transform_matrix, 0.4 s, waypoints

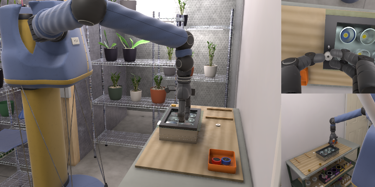R 807 -357 119, 0 0 -100, 6 100 0, 11, tips 0 -19 158, 15 14 160, -15 14 160. Base. Camera 871 -1509 551, -21 94 -26, 98 22 -1
matrix: -0.998 0.055 -0.001 0.807 0.055 0.998 -0.004 -0.357 0.001 -0.004 -1.000 0.119; gripper: 0.011; thumb: 0.000 -0.019 0.158; index: 0.015 0.014 0.160; middle: -0.015 0.014 0.160
base: 0.000 0.000 0.000

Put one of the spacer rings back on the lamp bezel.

matrix: -0.999 0.053 0.000 0.787 0.053 0.999 0.000 -0.355 0.000 0.000 -1.000 0.117; gripper: 0.000; thumb: 0.000 -0.014 0.156; index: 0.015 0.009 0.157; middle: -0.015 0.010 0.158
